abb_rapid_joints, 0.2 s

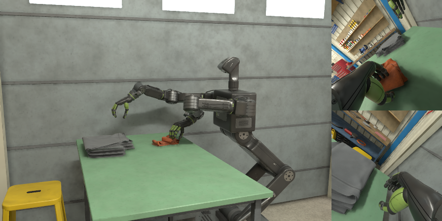R joints 90 25 -70 57 57 -65 31, 727 -188 978, 17 2 -98, 98 3 17, 40, tips 15 19 125, 21 74 126, 4 74 125, -13 75 122, -28 76 109. L joints 96 -7 -108 115 49 -115 137, 392 -49 846, 34 10 -93, -89 -29 -36, 48, tips 15 -16 124, 21 -78 125, 4 -79 125, -13 -78 122, -27 -81 110. Torso joints 307. Base. Camera 903 1821 1329, -23 -96 -16, -97 23 0
T_ROB_R: MoveAbsJ [90.3,24.8,-70.4,57.0,56.8,-64.7,30.6], vmax, fine, tool0;
T_ROB_R: g_MoveTo 39.8;
T_ROB_R: Set_thumb [14.5,19.2,124.8];
T_ROB_R: Set_index [21.3,73.9,125.5];
T_ROB_R: Set_middle [4.2,74.1,125.4];
T_ROB_R: Set_ring [-12.6,74.7,121.6];
T_ROB_R: Set_little [-28.0,76.3,109.4];
T_ROB_L: MoveAbsJ [95.9,-7.0,-108.3,114.8,49.2,-115.1,137.3], vmax, fine, tool0;
T_ROB_L: g_MoveTo 47.5;
T_ROB_L: Set_thumb [15.2,-15.8,124.3];
T_ROB_L: Set_index [21.1,-77.7,125.4];
T_ROB_L: Set_middle [4.1,-79.0,125.4];
T_ROB_L: Set_ring [-12.8,-78.0,121.7];
T_ROB_L: Set_little [-27.1,-80.7,109.6];
Set_torso [307.5];
Set_base [0.0,0.0,0.0];

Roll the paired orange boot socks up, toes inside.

T_ROB_R: MoveAbsJ [90.3,24.8,-70.4,56.9,56.8,-64.7,30.6], vmax, fine, tool0;
T_ROB_R: g_MoveTo 39.6;
T_ROB_R: Set_thumb [14.6,19.0,124.8];
T_ROB_R: Set_index [21.3,74.0,125.5];
T_ROB_R: Set_middle [4.2,74.2,125.3];
T_ROB_R: Set_ring [-12.6,74.8,121.6];
T_ROB_R: Set_little [-27.9,76.5,109.4];
T_ROB_L: MoveAbsJ [96.0,-7.4,-109.6,114.7,48.0,-115.5,138.0], vmax, fine, tool0;
T_ROB_L: g_MoveTo 39.4;
T_ROB_L: Set_thumb [15.2,-19.8,124.3];
T_ROB_L: Set_index [21.1,-72.7,125.4];
T_ROB_L: Set_middle [4.1,-74.0,125.4];
T_ROB_L: Set_ring [-12.8,-73.0,121.7];
T_ROB_L: Set_little [-27.1,-77.7,109.5];
